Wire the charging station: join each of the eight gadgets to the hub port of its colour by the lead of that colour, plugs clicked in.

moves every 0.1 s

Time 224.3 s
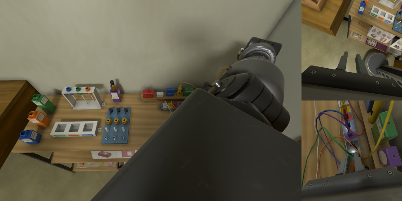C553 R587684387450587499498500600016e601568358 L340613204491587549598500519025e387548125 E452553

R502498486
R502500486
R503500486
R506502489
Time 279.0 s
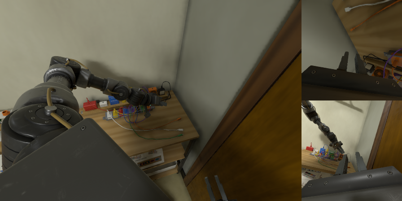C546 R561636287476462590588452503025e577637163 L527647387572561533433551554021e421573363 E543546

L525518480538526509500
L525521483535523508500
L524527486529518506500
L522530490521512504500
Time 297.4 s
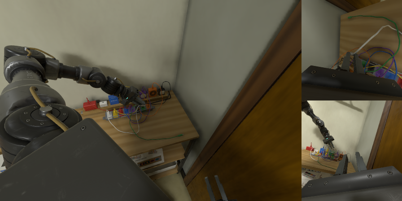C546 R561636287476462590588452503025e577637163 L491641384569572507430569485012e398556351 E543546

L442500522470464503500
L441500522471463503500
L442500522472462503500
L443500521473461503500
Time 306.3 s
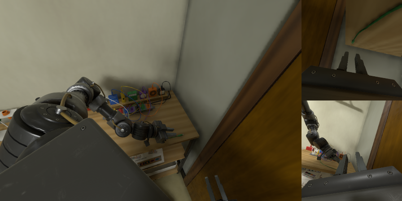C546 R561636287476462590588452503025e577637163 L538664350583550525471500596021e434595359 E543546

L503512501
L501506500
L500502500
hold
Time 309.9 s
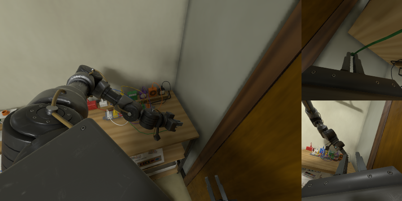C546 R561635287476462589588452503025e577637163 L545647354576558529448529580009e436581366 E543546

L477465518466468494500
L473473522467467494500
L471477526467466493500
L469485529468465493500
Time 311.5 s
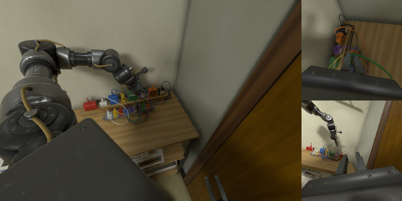C546 R561636287476462590588452503025e577637163 L493630402538583541537527411009e409554359 E543546

L465503533486458489500
L464506535488460489500
L463511536490464490500e498497500
L466519533494475494500
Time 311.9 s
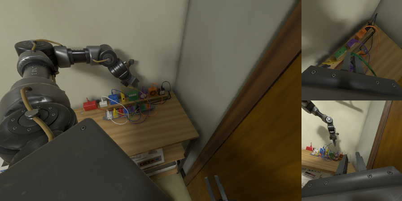C546 R561636287476462590588452503025e577637163 L479632416527586543581504442009e407554359 E543546

L474524526497487497500
L484528515499495499500
L492527507
L498522501
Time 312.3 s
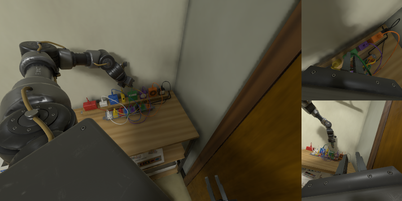C546 R561636287476462590588452503025e577637163 L471643423524587544588500452009e409556359 E543546

L500514500
hold
L500502499
hold
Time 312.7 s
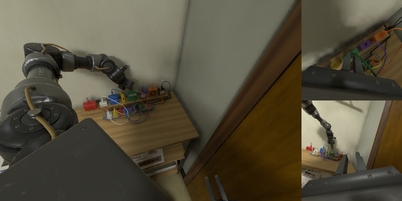C546 R561636287476462590588452503025e577637163 L471646423524586544588500452009e410557360 E543546

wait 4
L501501500
L501503500
L502505500
L501506500
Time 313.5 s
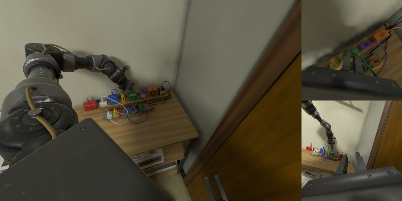C546 R561636287476462590588452503025e577637163 L472647423524586544588500452009e410558360 E543546

L500506500
L500506500
L500505500
L500506500
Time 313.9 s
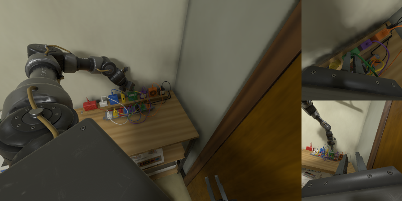C546 R561636287476462590588452503025e577637163 L472650423524586544588500452009e411558360 E543546

L500507499
L500509499
L500510500499500501500
L500511500
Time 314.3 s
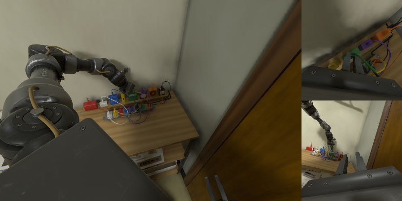C546 R561636288476462589588452503025e577637163 L472651424524586545588500452009e411559361 E543546

L500512500
L500512500
L500514500
L500516500
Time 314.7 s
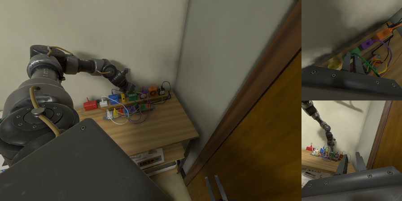C546 R561636288476462589588452503025e577637164 L472652425524586546588501453009e412560362 E543546

L500502501499500501500
L500502501498501501500
hold
hold
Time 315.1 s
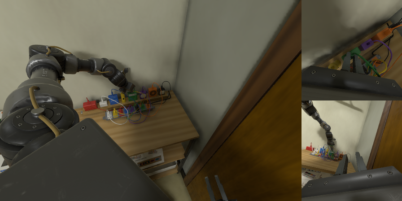C546 R561636287476462590588452503025e577637163 L472651424524586545588500452009e411559360 E543546

hold
hold
L501501499499500500500
L500499499
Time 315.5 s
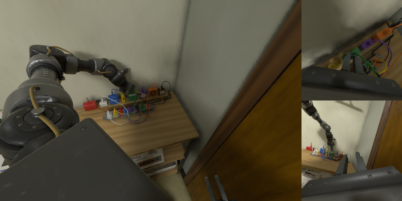C546 R561636288476462590588452503025e577637163 L472652423524586545588501452009e411559361 E543546

hold
hold
hold
L501499500500500500515
hold
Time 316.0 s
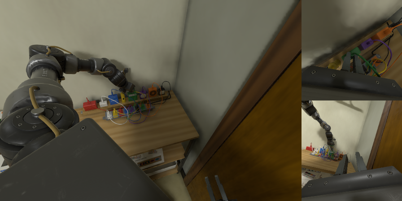C546 R561636287476462590588452503025e577637163 L472651423524587544588500452009e411559360 E543546

hold
hold
hold
hold
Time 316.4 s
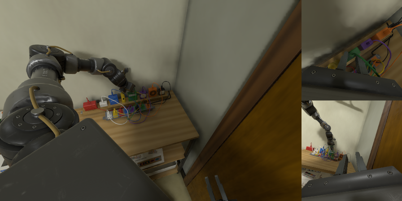C546 R561636287476462590588452503025e577637163 L472651423524586544588500452024e411559361 E543546

hold
hold
hold
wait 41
L499496499
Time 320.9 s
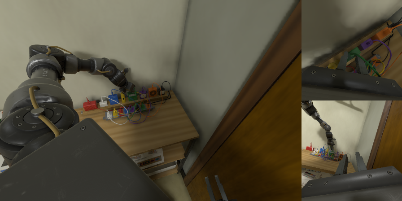C546 R561636287476462590588452503025e577637163 L472651423524587544588500452024e411559360 E543546

L498490497
L497479494
L495466491
L491459487502506504500
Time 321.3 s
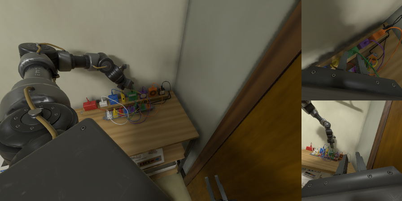C546 R561636287476462590588452503025e577637163 L470642420524586544588500452024e407556358 E543546

L487458484506516510500
L486464484510525516500
L486472487513531520500
L488479489513535522500
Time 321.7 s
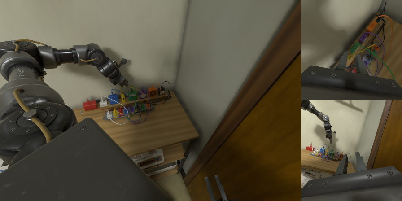C546 R561636288476462589588452503025e577637163 L465628415521585549562527426024e399552352 E543546

L488482489513536524500
L487483488513536525500
L486483487513535525500
L485484487513535526500
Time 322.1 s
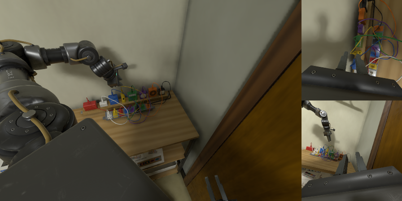C546 R561636287476462590588452503025e577637163 L460622410518582553515551416024e393550347 E543546

L484485487512535527500
L484486487511534527500
L484486486511534528500e485500483
L484487486511533528500
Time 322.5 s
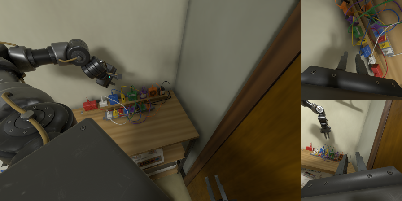C546 R561636287476462590588452503025e577637163 L453615404514579560449558436024e387549340 E543546

L485488486510532527500
L485490487509528525500
L487491489508525523500
L488492490506520519500
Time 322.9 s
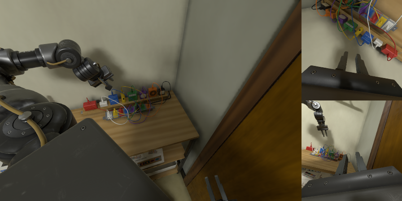C546 R561636287476462590588452503025e577637163 L447611400512576564414540469024e382548334 E543546

L488493490505516516500
L489493490504511511500
L491495491502506506500
L494496494500503502500
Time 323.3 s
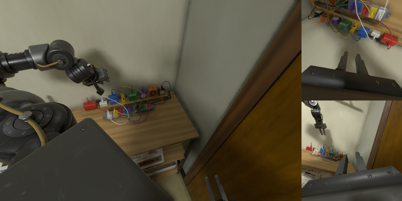C546 R561636288476462590588452503025e577637163 L443609396510574566406529482024e379548329 E543546

hold
L500500500500500500500
hold
L500500500
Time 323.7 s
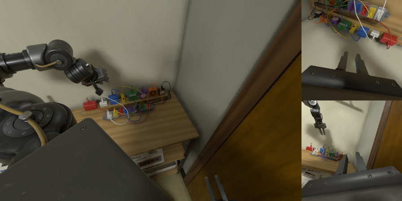C546 R561636287476462590588452503025e577637163 L442609396511574566406529483024e378547327 E543546

hold
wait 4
L499500500
hold
hold
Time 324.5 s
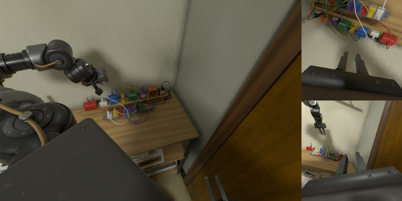C546 R561636287476462590588452503025e577637163 L442609396511574566406529483024e378547327 E543546

hold
hold
hold
hold
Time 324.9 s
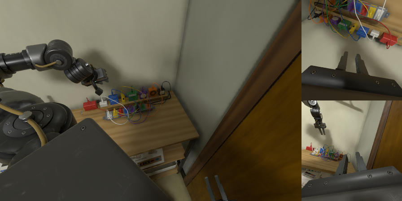C546 R561636287476462590588452503025e577637163 L442609396511574566406529483024e378547327 E543546

hold
hold
hold
hold
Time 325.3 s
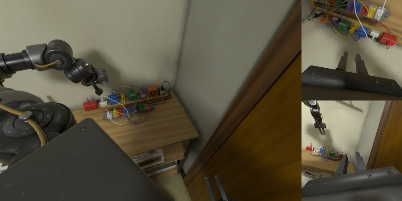C546 R561636287476462590588452503025e577637163 L442609396511574566406529483024e378547327 E543546

done
